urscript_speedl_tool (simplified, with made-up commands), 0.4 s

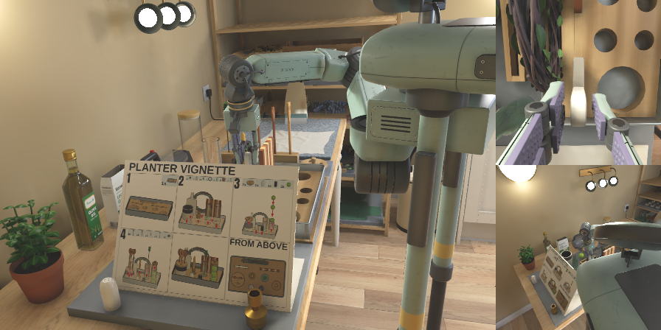R -28 399 1074, 5 98 17, 96 0 -28, 28. Base. Camera 625, -3 37 93, 100 7 0

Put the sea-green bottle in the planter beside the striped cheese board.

speedl(in_tool([0.015, -0.013, -0.126, -0.01, -0.03, 0.07]), a=5)
rq_move(148)
set_base([0.000, 0.000, 0.000])
